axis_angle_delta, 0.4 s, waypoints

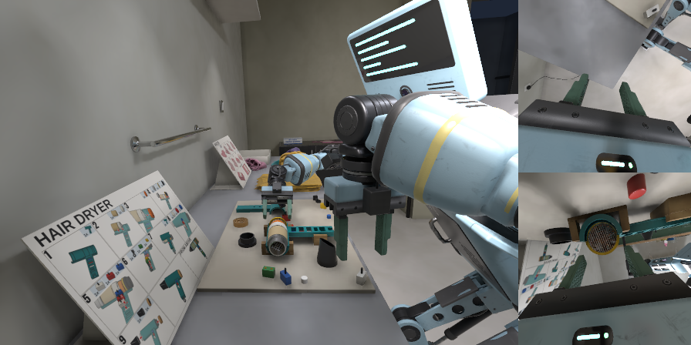R 566 -45 85, -12 91 -39, -99 -14 -2, 70. L 368 339 194, 0 0 -100, -94 -35 1, 58. Base. Camera 441 748 424, 21 -95 -23, -98 -21 -5

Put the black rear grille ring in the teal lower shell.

right position: 1.7 1.5 3.4; rotation: -0.54 -0.82 0.19 25.4; gripper: 6.3
left position: 0.0 0.0 0.0; rotation: 0.23 0.19 -0.95 0.8
base: 0.0 0.0 0.0
